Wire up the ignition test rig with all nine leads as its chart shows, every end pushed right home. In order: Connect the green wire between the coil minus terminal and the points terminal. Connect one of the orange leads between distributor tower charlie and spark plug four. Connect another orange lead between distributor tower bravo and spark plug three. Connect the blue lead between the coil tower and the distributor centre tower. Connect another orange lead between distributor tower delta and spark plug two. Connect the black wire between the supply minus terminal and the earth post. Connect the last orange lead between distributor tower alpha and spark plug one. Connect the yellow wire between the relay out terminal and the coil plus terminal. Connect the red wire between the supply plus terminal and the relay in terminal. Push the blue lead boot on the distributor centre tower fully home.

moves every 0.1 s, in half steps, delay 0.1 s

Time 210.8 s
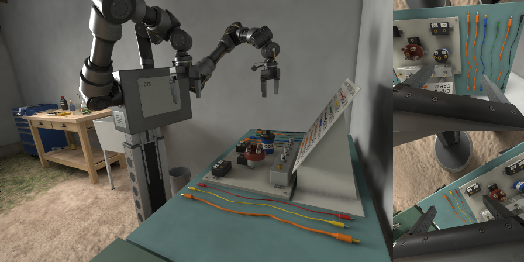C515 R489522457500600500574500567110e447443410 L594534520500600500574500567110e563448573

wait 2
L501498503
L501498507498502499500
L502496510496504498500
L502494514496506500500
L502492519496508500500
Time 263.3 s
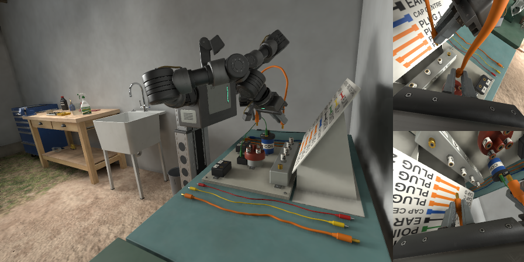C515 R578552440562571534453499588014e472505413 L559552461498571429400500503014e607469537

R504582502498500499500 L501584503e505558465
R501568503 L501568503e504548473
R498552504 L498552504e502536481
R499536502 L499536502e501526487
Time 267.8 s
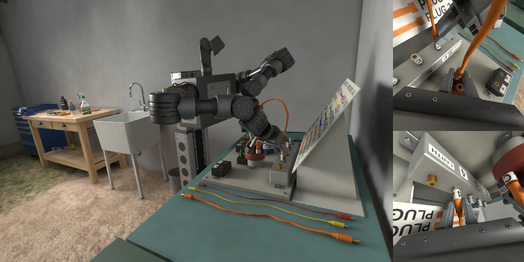C515 R578579440562571534453500588022e473521411 L560579462498570429400500503022e610492526

R475468487 L501470527
R461452480 L500454544
R455440479 L500440553e493430530
R454424477 L502424554e490414542
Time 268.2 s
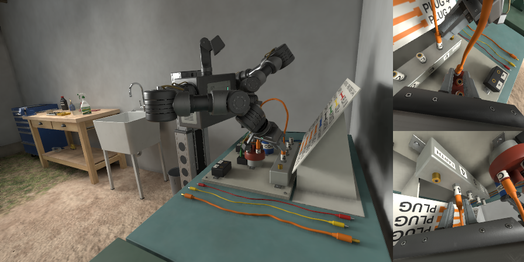C515 R574574438562571533453500588022e468518412 L560574466498570429400500503022e610486528

R459412479 L503414547e491410553
R472398485 L504400535503500499500
R484386493499498502500 L503386521
R496378500498498504500e511436509 L504378511504500500500
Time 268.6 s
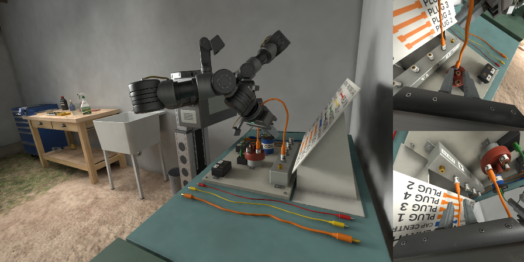C515 R566556433563570533453500588022e459510413 L560556476498571429400500503022e608468539

R503374503498498505500e524426511 L506376507504498500500
R512384508496494509500e541422512 L513386510508498501500
R519400511492488512500e559418516 L523400517513496501500
R533426519486482516500 L542424528520494500500
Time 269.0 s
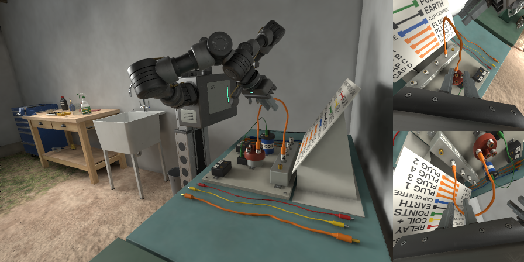C515 R565532434559573533451500587022e463497416 L561532478499573432400500502022e609453555

R547448528481474522500 L559448540528490502500
R559472535476468529500e629394554 L575472552534488502500
R566488539475464530500e635386579 L584488558537486501500
R561494534474466528500e628394596 L579496558535486501500
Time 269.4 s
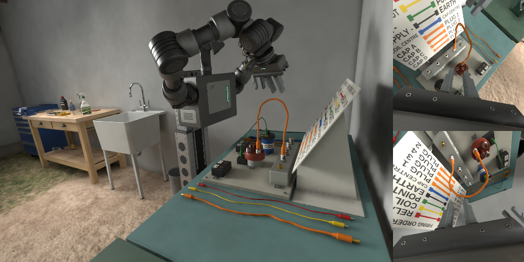C515 R573520439542585533437502577022e483478423 L572520486501584446400499496022e613448568

R550494530478470523500e612414597 L565496550532488502500
R535496520484478517500e583442579 L547498537523490502500
R522498510488486512500e558468555 L529498522515494500500
R510500502 L516500509509496500500
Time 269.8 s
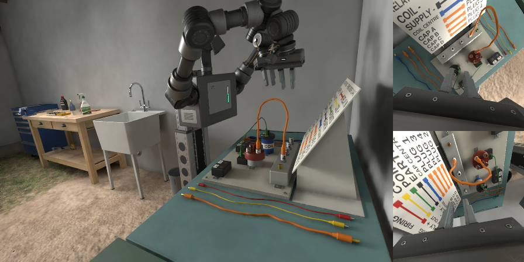C515 R584519445521594526421500562022e506460441 L586519497503594465401499487022e615448575

hold
hold
hold
hold
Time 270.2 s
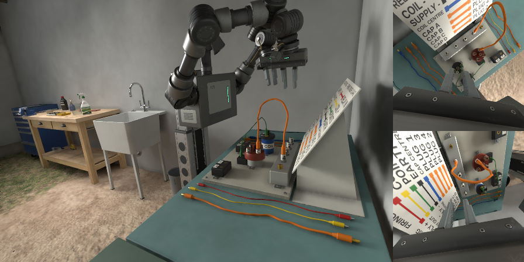C515 R585519445517596524420500560022e510458445 L588519498504595469401499486022e615447575

B500500504
B500500516
B500500534
R503500503 L503500503 B500500550
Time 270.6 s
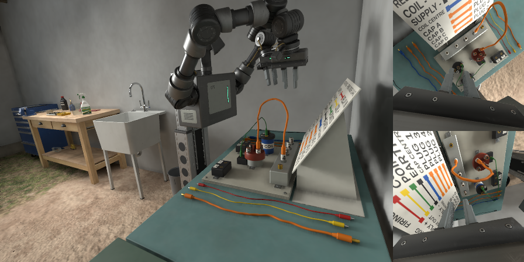C515 R587519446517595524419500558022e512458445 L589519499505595469401500484022e615447577

R506500507 B500500560
B500500567
B500500567
B500500563
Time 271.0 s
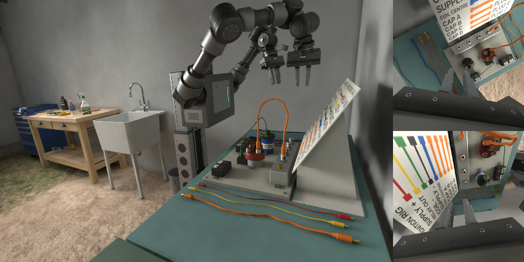C515 R607519463513596527410500544022e532458447 L600519514510595470405499467022e612447595

R498498499 B500500552
B500500539
B500500521
R497500497
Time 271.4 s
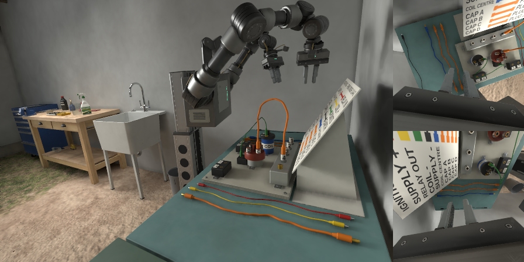C515 R622519480508596528404500529022e551458453 L606519530514595472412499453022e606447612

R496500494 L496500494
hold
hold
hold
